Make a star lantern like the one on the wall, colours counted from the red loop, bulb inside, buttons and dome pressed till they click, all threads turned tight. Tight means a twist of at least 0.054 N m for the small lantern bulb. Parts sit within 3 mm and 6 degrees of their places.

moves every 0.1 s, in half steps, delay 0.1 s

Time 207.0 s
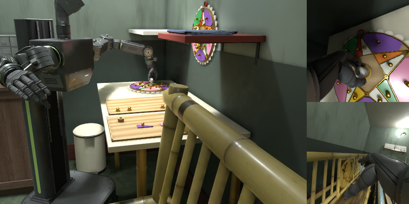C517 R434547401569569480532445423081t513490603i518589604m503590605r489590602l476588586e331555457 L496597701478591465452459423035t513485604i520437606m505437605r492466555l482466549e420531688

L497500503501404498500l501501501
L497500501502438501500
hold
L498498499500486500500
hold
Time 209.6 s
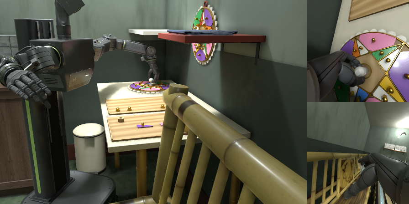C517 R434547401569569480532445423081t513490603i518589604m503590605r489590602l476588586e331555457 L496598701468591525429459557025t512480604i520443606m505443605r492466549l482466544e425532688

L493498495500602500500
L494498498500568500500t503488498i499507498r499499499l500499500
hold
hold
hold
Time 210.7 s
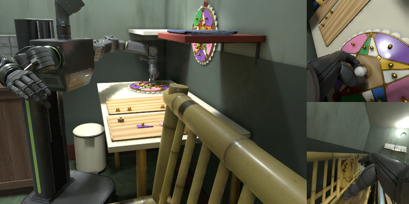C517 R434547401569569480532445423081t513490603i518589604m503590605r489590602l476588586e331555457 L496598700490591539478460589026t512481605i520443606m505443605r491464547l482465543e428533687

L504498501500414500500t500502500i500498500m500498500
L508498503500386500500t500502500i500498500m500498500
L507498505500370500500t500504500i500495500m500496500r500500501l500501501
L506498506501362498500t501502500i500495500r500501503l500500502
L504498508501358498500l500501503
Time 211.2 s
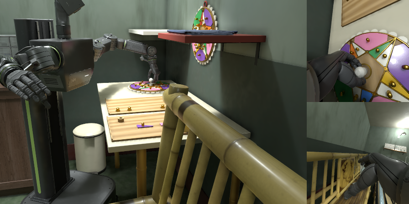C517 R434547401569569480532445423081t513490603i518589604m503590605r489590602l476588586e331555457 L496598701467591525429459557034t512485605i520439606m505438606r491465548l482465544e427531687

L502500507501358498500r500501505
L500498506499356497500r500500504l501502504
L500498506499358497500i500501500
L497498508499356497500i500501499r500500502
L497500508501356498500r500500502l500500502
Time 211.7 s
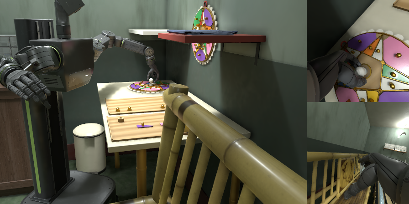C517 R434547401569569480532445423081t513490603i518589604m503590605r489590602l476588586e331555457 L496598701461591488413459473036t513485605i520437606m505437606r491466554l482467548e423526687

L495498507501356498500e501488498
L494500504500360500500e501494498
L494498504501376498500
L495500502500398500500
L497500503500432500500
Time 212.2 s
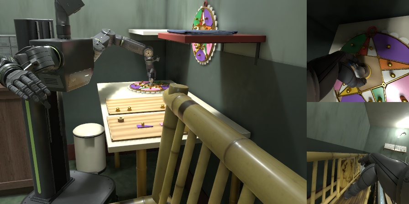C517 R434547401569569480532445423081t513490603i518589604m503590605r489590602l476588586e331555457 L496598701489591461475459412036t513485605i520437605m505437606r491466555l482467550e423523687

hold
hold
hold
L498498499
hold
Lt500497500i500502500m500503500
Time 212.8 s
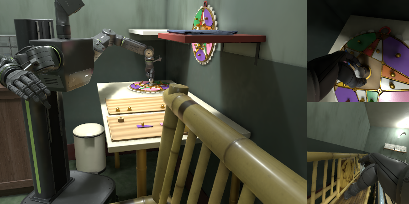C517 R434547401569569480532445423081t513490603i518589604m503590605r489590602l476588586e331555457 L496598701495591459489459409035t513485605i520437605m505437606r491466555l482467550e424523687

Lt500495500i500504500m500506500
L497500501t500495500
Lt500495500i500504501m500506500
L497500501500504500500t499500500i500504500m500501499
L498500499500524500500i500505500m500500499
L501500498500552500500t500498499i500502499m500502499
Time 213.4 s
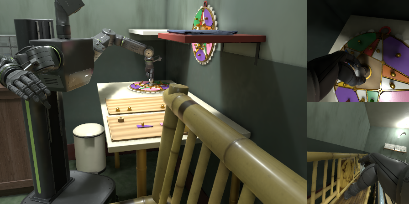C517 R434547401569569480532445423081t513490603i518589604m503590605r489590602l476588586e331555457 L496598701495591459489459409027t513481605i520442606m505442606r491466555l482467550e424523687

L503498497500586500500t500492498i499503499m500505499r500500499l500500499
L506498496501612498500t501489498i499504499m500506499r500500497l500500498
L506498494501630498500i499505499l501500498
L505498493501638498500t501489498i499506499m500506498l501499498
L503498492501642498500t501488497i499507498m500507497r500500498l501499498
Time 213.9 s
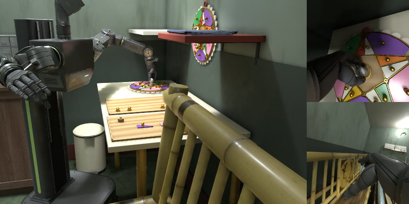C517 R434547401569569480532445423081t513490603i518589604m503590605r489590602l476588586e331555457 L496598701474591468442459429025t513480604i520442605m505443606r491466553l482467548e423523687

L501498492501644498500i499508498r500500498
L501498492503644499500r500500498l500500498
L499498491503644499500r500500498l500500498
L497498490500644500500r500500498
L494498492500644500500
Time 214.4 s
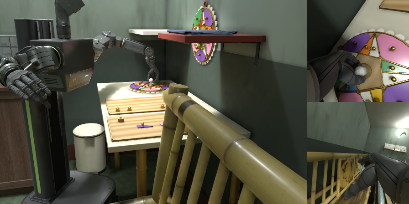C517 R434547401569569480532445423081t513490603i518589604m503590605r489590602l476588586e331555457 L496598701459591503409459508024t513479604i520443605m506443605r492466550l482466545e424527687

L494498492500644500500m499508498r500499498l500500498
L492498493500640500500
L491498495500624500500
L492498497500602500500
L494498498500568500500
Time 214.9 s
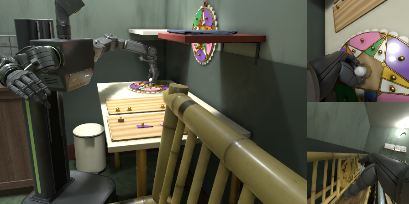C517 R434547401569569480532445423081t513490603i518589604m503590605r489590602l476588586e331555457 L496598701482591537460459582024t512480604i520443605m505443606r492465548l482466543e428531687

Lr500499499l500499500
hold
hold
hold
hold
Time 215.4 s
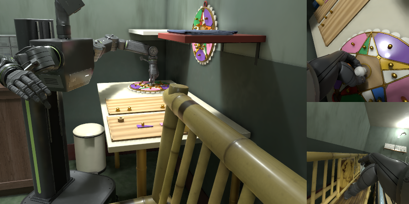C517 R434547401569569480532445423081t513490603i518589604m503590605r489590602l476588586e331555457 L496598701490591540479459589024t513480604i520443605m505443606r492464547l482465543e429531687

Lt501491498i499505499m500505498
L498496499500496500500t500497500i500502500m500502500
L501496498500476500500t500501500i500499500m500499500
L503498499500452500500t500501500i500499500m500499500
L504500499500420500500t500502500i500498500m500498500
L506500502500394500500t500502500i500498500m500498500e482496502
L505498504500378500500t501503500i500496500m500497500
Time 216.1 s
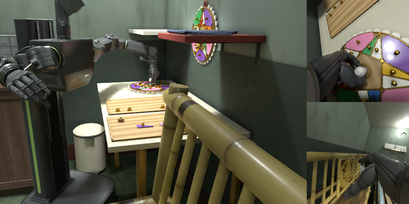C517 R434547401569569480532445423081t513490603i518589604m503590605r489590602l476588586e331555457 L496598700479591535455459579029t512482604i520441606m504441606r492464547l482465543e428531687

L504498506501370498500
L504498506499368497500t500501500m500497500r500501502l500501502
L504498506499366497500r500501505l500501503
L502498507499366497500m501499499r500501505l501502503
L500498506501366498500r500500503l501501504
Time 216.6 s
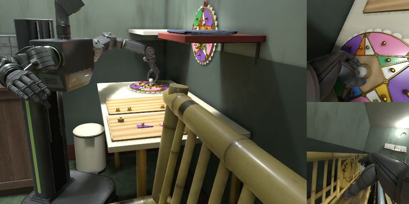C517 R434547401569569480532445423081t513490603i518589604m503590605r489590602l476588586e331555457 L496598701459591506410459515035t512485604i520437606m505437606r492466550l481466545e425529688

L499498508501366498500r500500502
L497498508501366498500r500500502l500500503
L496500505498366499500
L496500505501368498500r500500502
L494500504500384500500
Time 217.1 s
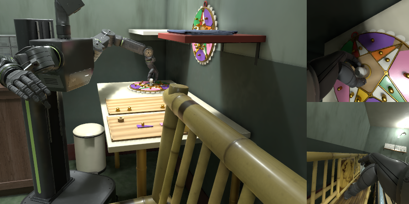C517 R434547401569569480532445423081t513490603i518589604m503590605r489590602l476588586e331555457 L496598701470591472433459438035t512485604i520437606m505437605r492466554l482467549e423524687

L496498505501404498500e504498499
L497498503500438500500
L497500501500466500500
L498500499
hold
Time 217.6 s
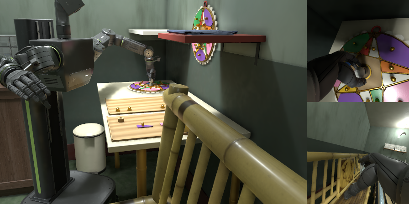C517 R434547401569569480532445423081t513490603i518589604m503590605r489590602l476588586e331555457 L496598701488591461473459413035t512485604i520437606m505437605r492466555l482467550e424523687

hold
L500498500
Lt500497500i500504500m500502500
L498498499t500495500i500506500m500505500
L496500501t500495500i500506500
Lt500495500i500506500m500505500
L497500501500504500500t500499500i500502500m500501500
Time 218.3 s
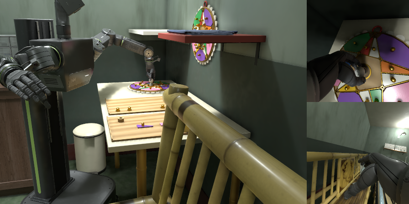C517 R434547401569569480532445423081t513490603i518589604m503590605r489590602l476588586e331555457 L496598701488591461474459413028t512481605i520442606m506440605r492466555l482467550e424523687

L498498499500524500500t500494499i499504499m500502499r500500499
L501498498500550500500t501489497i499506498m500504498r500500497l500500498
L503500497500586500500t501488497l501500498
L504500495500614500500t500487497i499508498m500506499
L505498493501630498500t500488497r500500498l501499498
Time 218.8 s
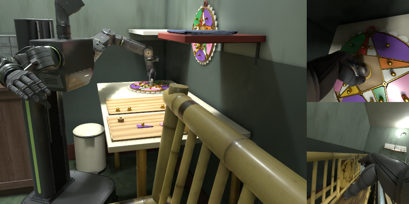C517 R434547401569569480532445423081t513490603i518589604m503590605r489590602l476588586e331555457 L496598701480591464455459421025t513480604i521443606m506442605r492466553l482467548e423523687

L503498492501638498500r500500498
L501500492501642498500m499506498r500500498l500500498
L501498492501644498500
L499500491501644498500r500500498l500500498
L497500490500644500500
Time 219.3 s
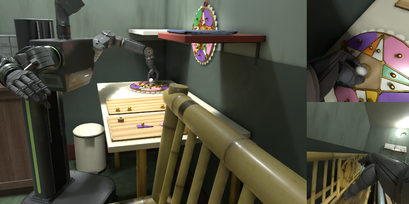C517 R434547401569569480532445423081t513490603i518589604m503590605r489590602l476588586e331555457 L496598701459591494410459488024t512479604i521443606m505442605r492466550l482467546e423526687

L494500492500644500500
L494498494500644500500t502488497r499499498l500499499
L494498494500644500500
L491498495500640500500
L493498495500624500500
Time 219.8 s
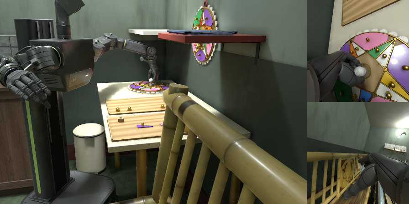C517 R434547401569569480532445423081t513490603i518589604m503590605r489590602l476588586e331555457 L496598701473591530440459569024t512479604i520443606m505442605r491465548l482466544e427530687

L492498497500602500500
L494498498500568500500
hold
hold
hold
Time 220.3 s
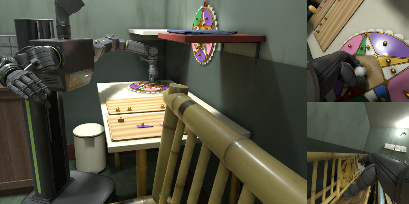C517 R434547401569569480532445423081t513490603i518589604m503590605r489590602l476588586e331555457 L496598701497591540493459591024t512480604i520443606m505442605r491465547l482466544e429532687

hold
hold
Lt502491498i499506499m501504499r500499499l500499499
L499496497500494500500t501497500i500502500m500501500r500499500l500500499e503492499
L501496498500474500500t500501500i500499500m500499500r500501500l500500501e501486498
L504498499500448500500t500501500i500499500r500501500l500501501
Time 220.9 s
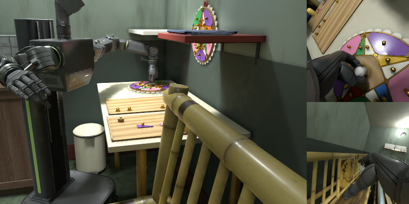C517 R434547401569569480532445423081t513490603i518589604m503590605r489590602l476588586e331555457 L496598700497591540494459591026t512481605i520443606m505442605r491464547l482465543e430531687

L506498500501414498500t500501500i500498500m500498500
L508500501501386498500t500502500i500497500m500497500
L508500503501370498500t500503500i500496500m500496500
L507498505498362499500m500498500
L504498506498358499500t501501500i500497500m500499500r500500501l501500501
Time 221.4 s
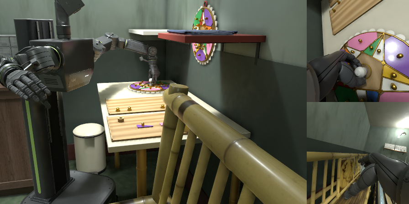C517 R434547401569569480532445423081t513490603i518589604m503590605r489590602l476588586e331555457 L496598700475591533447459574032t512484605i521439606m505438605r491465547l481466544e428529687

L504498508499358497500r500501505l500500503
L502498507501358498500r500501504l500501503
L502498507501358498500l500500501
L500498506499356497500r500500502l501501503
L498498506499356497500i499500499l501501503
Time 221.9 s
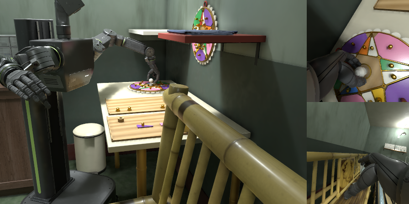C517 R434547401569569480532445423081t513490603i518589604m503590605r489590602l476588586e331555457 L496598701458591499409458497035t512485605i521437606m505438605r491466551l481467546e425523686

L497498508501356498500r500500502e498478495
L495498507501360498500r500500502
L496498505501376498500l500500501
L494500504500398500500r500500502
L497500503500432500500
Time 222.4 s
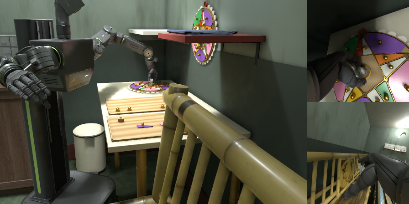C517 R434547401569569480532445423081t513490603i518589604m503590605r489590602l476588586e331555457 L496598701477591466449459424035t512485605i520437605m505438605r492466554l482468550e425519685

hold
hold
hold
hold
hold
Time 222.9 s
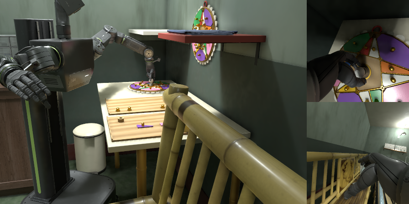C517 R434547401569569480532445423081t513490603i518589604m503590605r489590602l476588586e331555457 L496598701488591461474459413035t512485605i520437605m505438605r492466556l482467550e426518685

L498498499t500497500i500502500m500503500
L496498501t500495500i500504500m500505500
Lt500495500
L497500501500504500500t500495500i500504500m501505500
L500500500500524500500t500501500i500504501m501500500
L503500499500550500500t500501500
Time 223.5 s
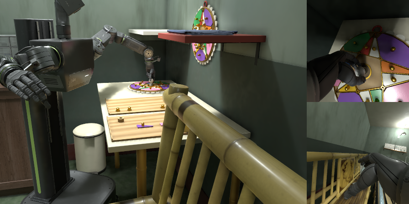C517 R434547401569569480532445423081t513490603i518589604m503590605r489590602l476588586e331555457 L496598701487591461471459413027t513481605i520441605m506441606r492466556l482467550e426518685

L503500497500586500500t500495499i500499500m500503499
L504500495500614500500t500490498i500502498m499506498r500500498l501499499
L505500493501630498500t501486497i500504498m499507498l501500498
L502500494501638498500i499506499m500507498r500500497l501500498
L502498494501642498500l501500498
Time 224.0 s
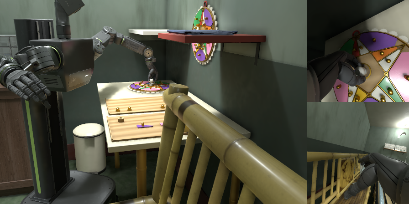C517 R434547401569569480532445423081t513490603i518589604m503590605r489590602l476588586e331555457 L496598701464591479421459455025t513479604i520442605m505442605r492466554l482467548e425521686

L501498492501644498500t500489497r500500498l501500498
L499500491501644498500r500500498l500500498
L498498493500644500500
L496500492500644500500r500500498l500500498
L494500492500644500500
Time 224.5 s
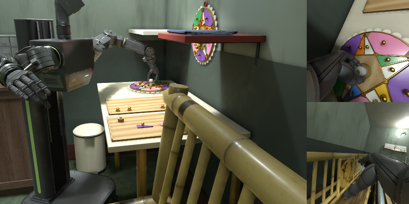C517 R434547401569569480532445423081t513490603i518589604m503590605r489590602l476588586e331555457 L496599701463591518418459540025t513479604i520442605m505442606r492467551l482467546e426526687

L494498494500644500500t499489498r500500498l500499498
L491498495500640500500
L492498497500624500500
L492500497500602500500t501489497m500508497r500499499l500499499
L496498499500568500500
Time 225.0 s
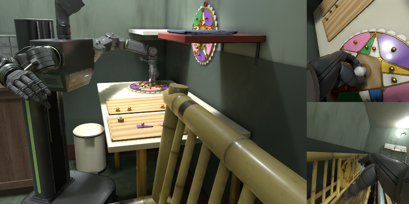C517 R434547401569569480532445423081t513490603i518589604m503590605r489590602l476588586e331555457 L496599701488591539475459588025t512479605i519442605m505442606r492467549l482466544e429529687

Lt501492498i500502499m500506498
L498498499r500499499
hold
hold
hold
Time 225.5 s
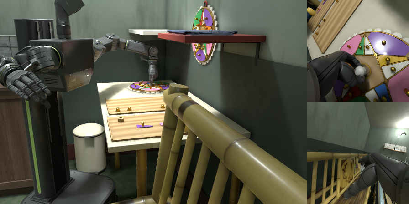C517 R434547401569569480532445423081t513490603i518589604m503590605r489590602l476588586e331555457 L496599701497591541495459591025t512480604i520442605m506442605r492465547l482465543e430530687

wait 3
L496496499
hold
hold
Lt501491498i500503500r499499500
Lt501489498m500507498
Lt501488497i499504499m500508497
hold
Lt500494499i500502500m500504499
Lt500501500i501500500m500500501
L499496497500488500500i500499500m500499500
L501498496500466500500t500502500i500498500m500498500
L505498498500436500500t500502500i500497500m500498499
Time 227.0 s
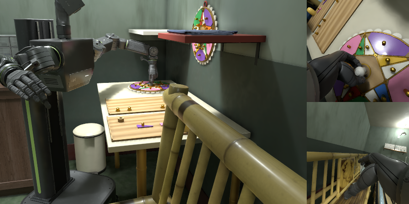C517 R434547401569569480532445423081t513490603i518589604m503590605r489590602l476588586e331555457 L496598701496591540492459591028t512481605i520441605m506440606r491464547l482465543e430530687

L506500500500406500500t500503500i500497500m500497500
L508500503500384500500t501503500i500497500m500497500
L505498504501372498500r500500501l500500501
L505498504501368498500r500500503
L504498506499368497500r500501503l501501504
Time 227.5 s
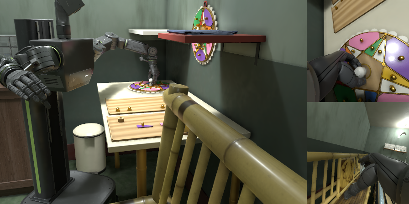C517 R434547401569569480532445423081t513490603i518589604m503590605r489590602l476588586e331555457 L496599701473591532443458571035t513484605i520437605m506437606r491464548l482465543e428528687

L504498506499366497500l500501503
L502498507499366497500r501502503l501502503
L502498507499366497500r500501503l501501503
L500498506499366497500r500501503l501501502
L498498506501366498500e495478496
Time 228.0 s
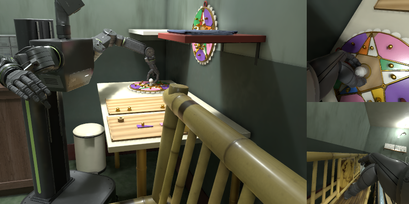C517 R434547401569569480532445423081t513490603i518589604m503590605r489590602l476588586e331555457 L496598701459591499409459498036t513485605i520437605m506437606r492466553l482467548e425523687

L498498506500366500500r500500502l500500501
L495498507500376500500
L496500505501392498500
L496500505501420498500
L497500501501452498500m500500499
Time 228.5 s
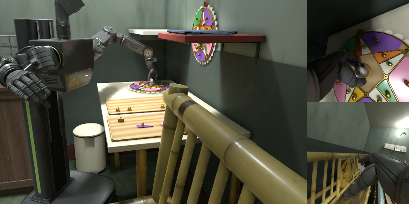C517 R434547401569569480532445423081t513490603i518589604m503590605r489590602l476588586e331555457 L496598701474591468443459429036t513485605i520437605m506437606r492466555l482468550e425519686

hold
hold
L500498500
hold
hold
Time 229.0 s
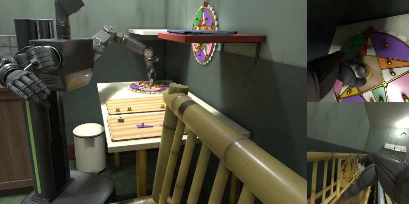C517 R434547401569569480532445423081t513490603i518589604m503590605r489590602l476588586e331555457 L496598701482591464459459418036t513485605i520437605m506437605r492466555l482468550e425518685

L497500501t500495500i500505500m500504500
hold
L496500501t500495500i500505500m500504500
L497498501500504500500t500495500i500505500m500504500
L498498499500524500500t500501500i500501500m500504500
L501498498500550500500t500497499i499502499m500501499
